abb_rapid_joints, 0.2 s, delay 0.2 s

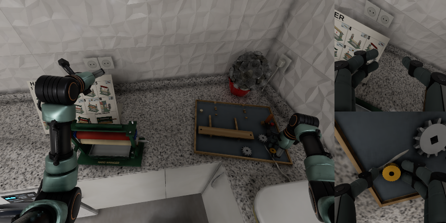R joints 26 34 53 31 -84 5, 504 -539 29, 0 0 -100, 91 -42 0, 37, tips 0 -28 146, 12 27 147, -12 26 147. L joints 22 11 122 4 -83 126, 631 287 386, 87 7 -49, 29 -87 40, 39, tips 0 29 145, 12 -27 146, -12 -27 146. Torso joints 898. Base. Head 0 49. Camera 132 -1 757, 66 0 -75, 0 -100 0
T_ROB_R: MoveAbsJ [25.7,34.2,53.2,30.6,-84.0,5.1], vmax, fine, tool0;
T_ROB_R: g_MoveTo 37.0;
T_ROB_R: Set_thumb [0.0,-27.6,145.8];
T_ROB_R: Set_index [11.5,26.7,146.8];
T_ROB_R: Set_middle [-11.5,26.3,147.1];
T_ROB_L: MoveAbsJ [21.6,10.9,122.5,4.4,-83.1,125.8], vmax, fine, tool0;
T_ROB_L: g_MoveTo 38.9;
T_ROB_L: Set_thumb [0.0,28.6,145.4];
T_ROB_L: Set_index [11.5,-27.4,146.4];
T_ROB_L: Set_middle [-11.5,-27.4,146.4];
Set_torso [897.9];
Set_base [0.0,0.0,0.0];
Set_head [0.0,48.7];

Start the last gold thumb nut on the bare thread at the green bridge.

T_ROB_R: g_MoveTo 16.7;
T_ROB_R: Set_thumb [0.0,-18.6,145.8];
T_ROB_R: Set_index [11.5,18.1,146.8];
T_ROB_R: Set_middle [-11.5,16.1,147.2];
T_ROB_L: g_MoveTo 38.7;
T_ROB_L: Set_thumb [0.0,28.2,145.4];
T_ROB_L: Set_index [11.5,-27.7,146.4];
T_ROB_L: Set_middle [-11.5,-27.7,146.4];
Set_base [-0.1,0.2,0.0];
Set_head [-0.1,48.7];
